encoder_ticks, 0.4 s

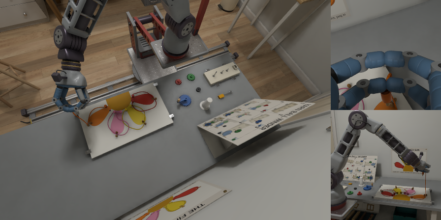R joints 79 25 107 90 42 -32, 595 -612 237, 77 -40 -50, -47 -88 0, 0, tips 18 -6 132, 18 4 132, -18 7 131, -18 -6 131. Torso joints 341. Base. Camera 891 -418 790, -27 22 -94, 42 90 9
2947,2335,3271,3071,2531,1685,0,18,-6,132,18,4,132,-18,7,131,-18,-6,131,341,0,0,2048

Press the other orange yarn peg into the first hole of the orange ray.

2901,2391,3379,3341,2579,1402,0,18,1,127,18,-8,125,-18,-4,125,-18,4,125,341,0,0,2048
